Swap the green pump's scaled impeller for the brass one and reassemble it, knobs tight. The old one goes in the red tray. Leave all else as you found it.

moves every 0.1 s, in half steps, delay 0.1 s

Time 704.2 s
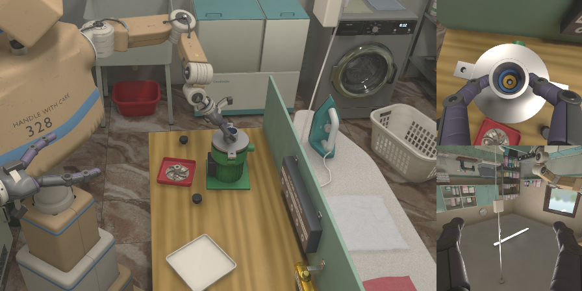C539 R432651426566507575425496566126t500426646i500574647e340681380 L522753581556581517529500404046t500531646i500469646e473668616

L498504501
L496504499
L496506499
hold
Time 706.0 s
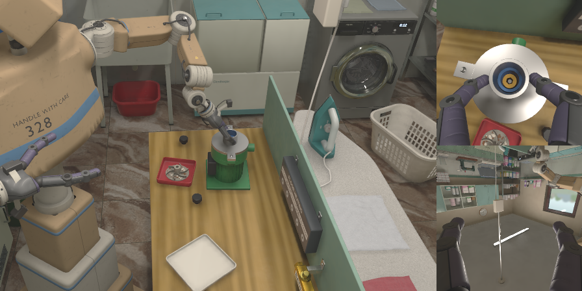C539 R432652425566507575425496566126t500426646i500574647e340681380 L522756581556581517529500404059t500538646i500463647e474669616

Lt500501500
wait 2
L498472501500498500500t500495500i500505500
L490450497499490504500
L462462479495466511500t500495500i500505500e541472437
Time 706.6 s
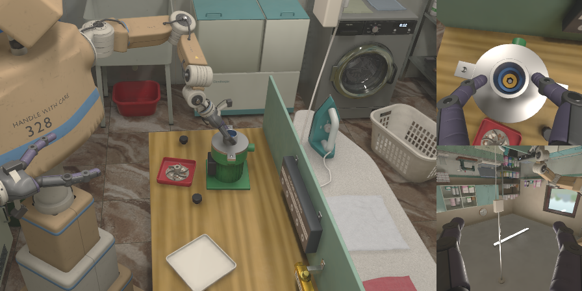C539 R432652426566507575425496566126t500426646i500574647e340681380 L522754581556581517530500405063t500540646i500460647e474669616

L436488463491440516500t500495500i500505500e563452381
L433508456491422516500t500495500i500505500e562446355
Re498498499 L438522453491412518500i500506499e543454363
L444534449485408517500t500499500i500501500e524474384
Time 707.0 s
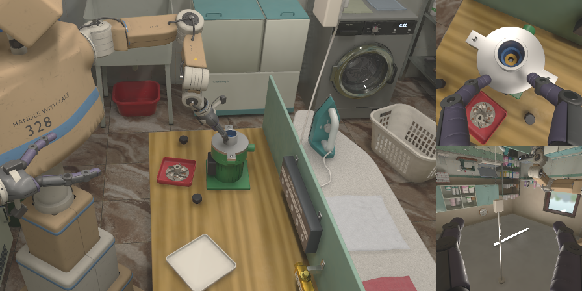C539 R432651425566507575425496566126t500426646i500574647e339681380 L511751575539587529562498421050t500533646i500466647e483660597

L450540448480408513500t500493499i500510498e512500427
L459544447476408510500t500499500i500500501e508524459
L467548447475410507500t500501500e502540480
L474554447474410503500i500496501e500548494
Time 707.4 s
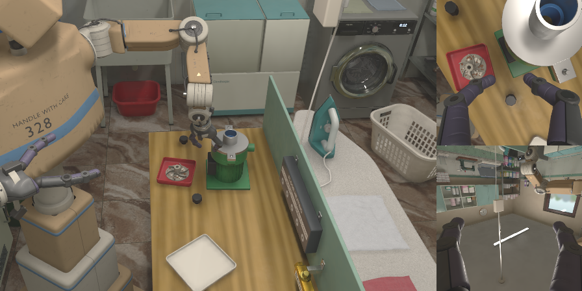C539 R432651425566507575425496566126t500426646i500574647e339680380 L500759564509594533597499475039t500528645i500473646e487659581

L479554448474412497500
L481562449475410493500
L486566453476412489500
L489570459479418488500
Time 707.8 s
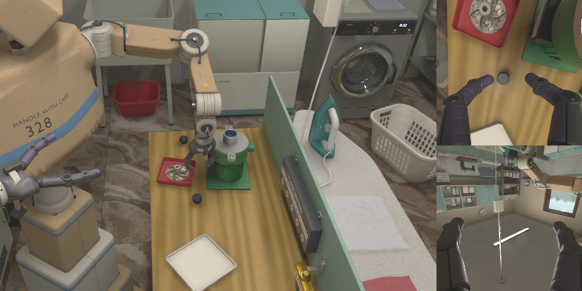C539 R432652425566507575425496566126t500426646i500574647e339680380 L495772552494598516592499539045t500531646i500469647e486670581

L492568469483428487500
L497558481489446488500
L499544489493462490500
L499524498496480493500
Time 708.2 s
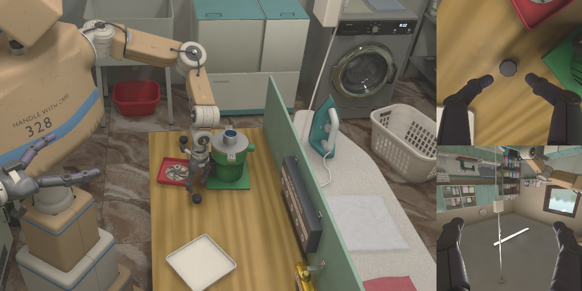C539 R432652425566507575425496566126t500426646i500574647e339680380 L494786544497600502560500580046t500531646i500469647e484681583

L498510501
L498500501498500499500
hold
hold
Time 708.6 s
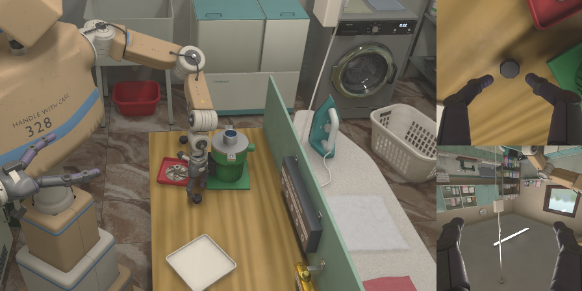C539 R432651425566507575425496566126t500426646i500574647e339680380 L494790544500600500552500585046t500531646i500469647e483684583

L499514504500502500500
L499536504500506500500
L497544503
L498538501
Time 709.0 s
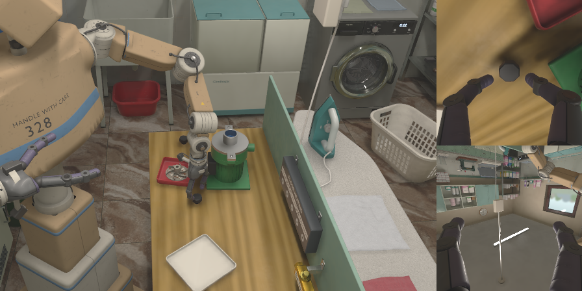C539 R432652425566507575425496566126t500426646i500574647e339680380 L494794544500600500554500584046t500531646i500469647e482686582

L499524502
hold
hold
Lt500498501i500503500
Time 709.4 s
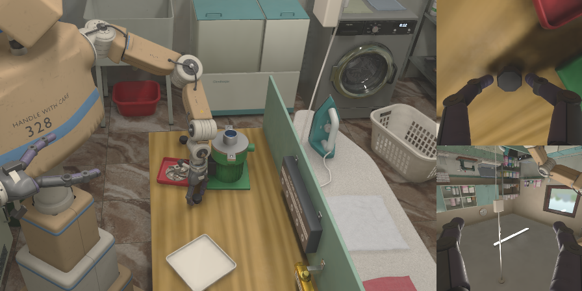C539 R432652425566507575425496566126t500426646i500574647e339680380 L494800544500600500554500584046t500531646i500469647e481690580

L498498501t500491501i500508500
Lt500494499i500510498
Lt500494500i500505500
L499498502i500501500
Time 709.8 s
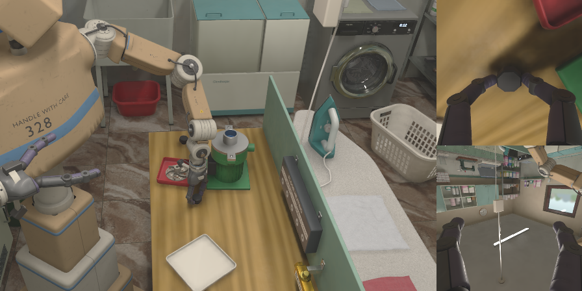C539 R432652425566507575425496566126t500426646i500574647e339680380 L494800544500600500554500584033t500525646i500476646e481690580

Lt500491498i500509498
Lt500485494i500521492
Lt500480492i500530488
Lt500482493i500529488
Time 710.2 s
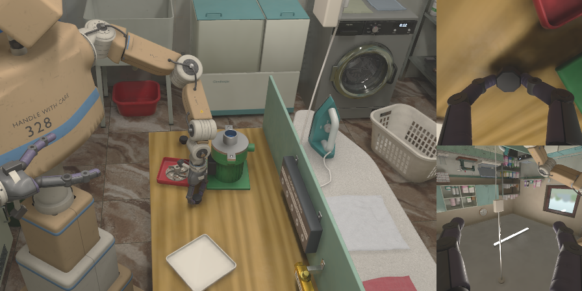C539 R432652425566507575425496566126t500426646i500574647e339680380 L494800544500600500554500584029t500522646i500476646e481690580

Lt500482493i500529488
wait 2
L499474502500488500500
L499448502500472500500
L503426505500450500500
L504416507500430500500
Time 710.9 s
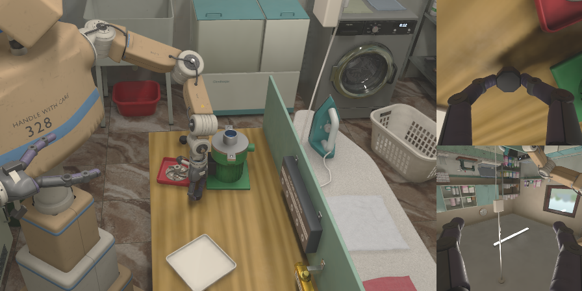C539 R432652425566507575425496566126t500426646i500574647e339680380 L494793544500600500543500590029t500522645i500477646e482688582

L510412509500416500500e509460527
L514418510500414500500e507464521
L520422512499414502500e505466518
L523426515499414502500
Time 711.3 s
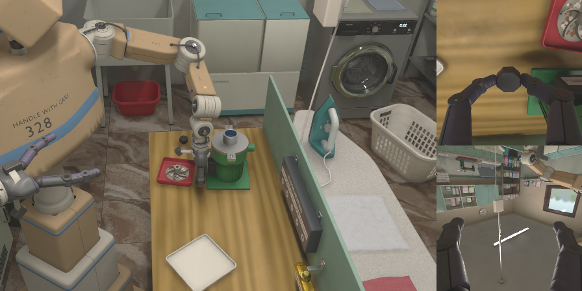C539 R432651425566507575425496566126t500426646i500574647e339680380 L497776545501600500485500599029t500522645i500477646e483680589

L526432518500414500500e505462512
L531434521500412500500e506452508
L537440523499414502500e508450500
L541444524499416502500e504450501
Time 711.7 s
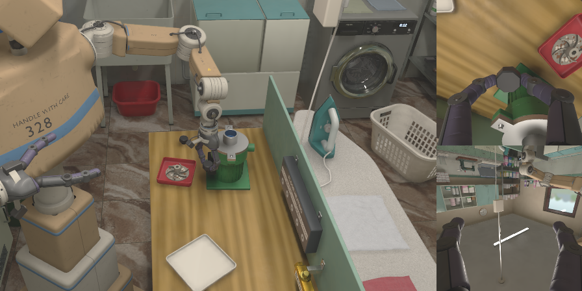C539 R432651425566507575425496566126t500426646i500574647e339680380 L503762549500600500430501571029t500522645i500477646e484672594

L548446528502414501500e506450493
L555452532502416501500e503456488
L559466535500422500500e501474488
L559478535501432498500e506490487
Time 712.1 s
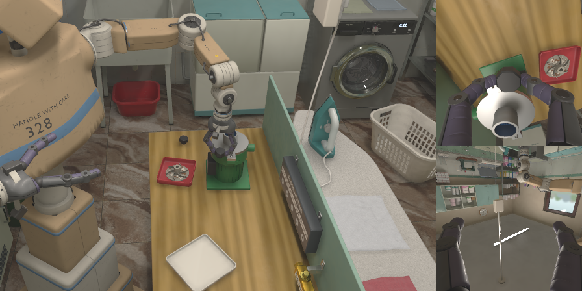C539 R432651425566507575425496566126t500426646i500574647e339681380 L514752555500600500402500517029t500522645i500477646e484662594

L544500529501446498500
L530514519500462500500
L514520510500480500500
L503518503
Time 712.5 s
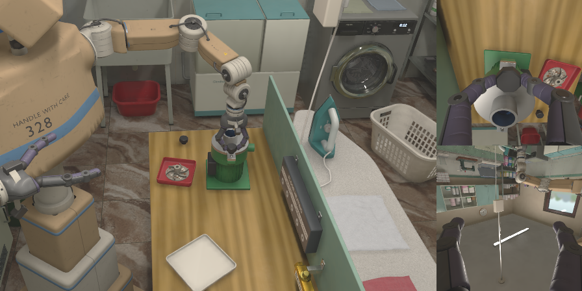C539 R432652425566507575425496566126t500426646i500574647e339680380 L523753560499600500402499482029t500522645i500477646e485662592

L498512501
L498504501
L498502501
L498502501501500498500
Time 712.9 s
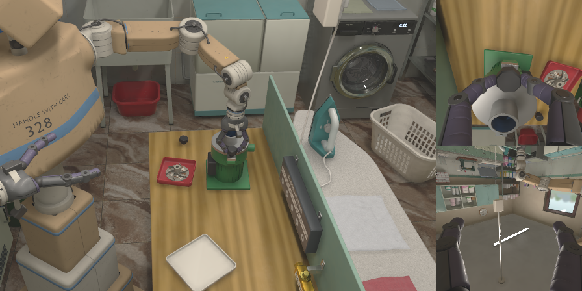C539 R432651425566507575425496566126t500426646i500574647e339680380 L523755560500600500402500481029t500522646i500477646e485664591

hold
hold
L498500501500546500500
L498500501500594500500
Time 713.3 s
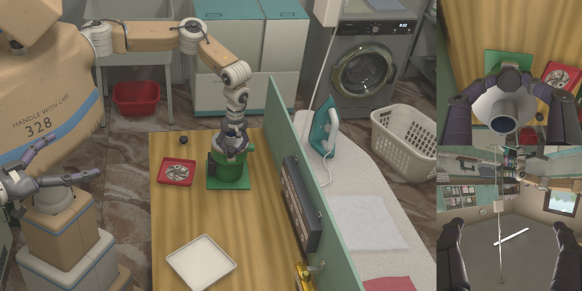C539 R432652425566507575425496566126t500426646i500574647e339680380 L523755560500600500401500484029t500523646i500477646e485664591

L498500501500612500500
L499500502500618500500e505484489
L499500502500616500500
L499500502500618500500
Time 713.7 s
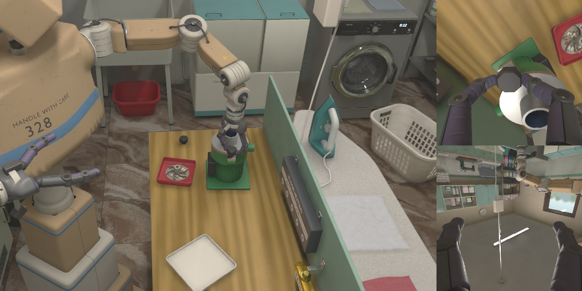C539 R432652425566507575425496566126t500426646i500574647e339680380 L523756560500600500420500559029t500523646i500478646e485661590

L499500502500618500500
L499500502500616500500e502500492
L499500502500616500500
L499500502500616500500e502502492
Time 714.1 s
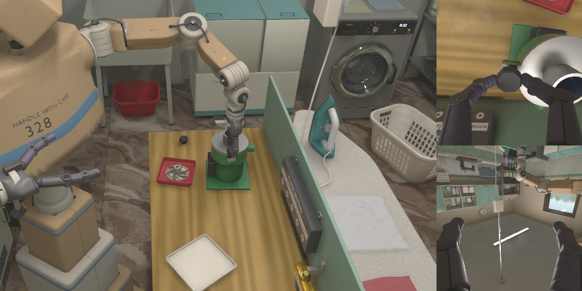C539 R432652425566507575425496566126t500426646i500574647e339680380 L523756560500600500490500599029t500523646i500477646e485659589

L498500501501618498500
L498500501501616498500e500502494
L498500501500616500500e502506494
Re508504500 L498500501500618500500
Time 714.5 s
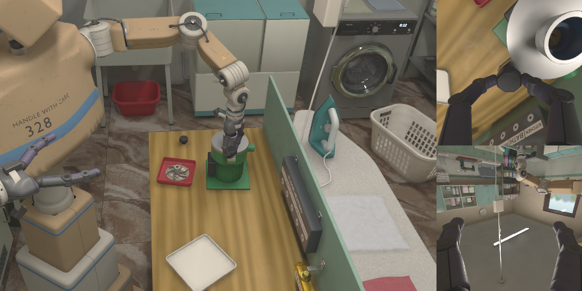C539 R432652425566507575425496566126t500426646i500574647e339680380 L523756560500600500567500574029t500523646i500477646e485658589

L498500501500618500500e502504494
L498500501500616500500
L498500501500614500500e502506494
L498498501501614498500e499508496
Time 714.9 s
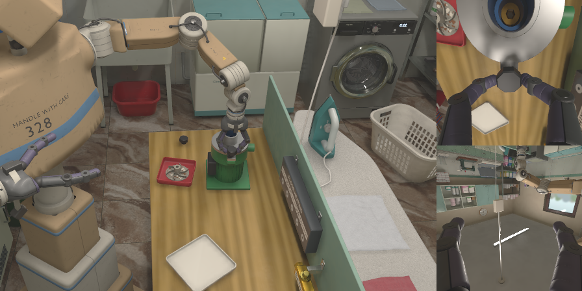C539 R432651425566507575425496566126t500426646i500574647e340681380 L524756560500600500600500499029t500523646i500477646e485659589

L498498501501614498500
L498498501500614500500e502498492
L498496501500616500500e500502492
L498496501500616500500
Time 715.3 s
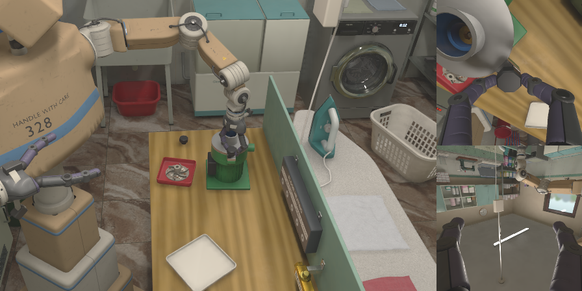C539 R432652425566507575425496566126t500426646i500574647e340681380 L524756560500600500567500426029t500523646i500477646e485659589

L498496501500616500500e503502497
L498494501500616500500
L498494501500616500500e502502499
L498494501498608499500
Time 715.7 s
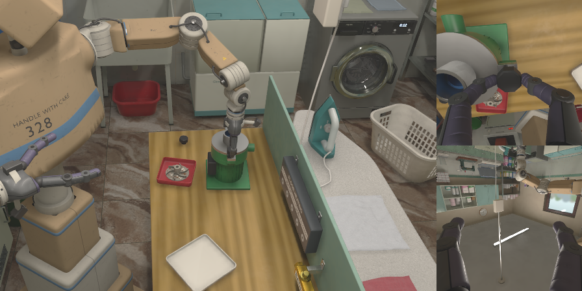C539 R432651425566507575425496566126t500426646i500574647e340681380 L524756560500600500491500400029t500523646i500477646e485658589

L498494501498580499500
L498494501500544500500
L498494501500518500500
hold
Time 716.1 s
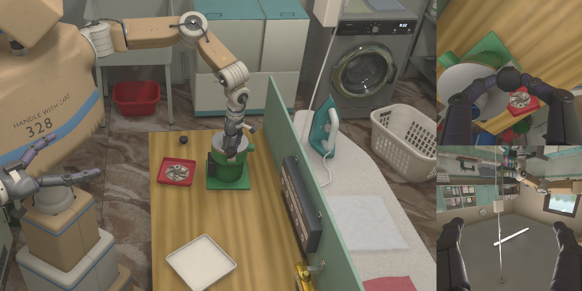C539 R432651425566507575425496566126t500426646i500574647e340681380 L524756560500600500445500417029t500523646i500477646e485658589

hold
L498496501t500485495i500521492
L498498501t500495499i500508498
Lt500501500i500499500
Lt500503500i500497500
Lt500504500i500496500
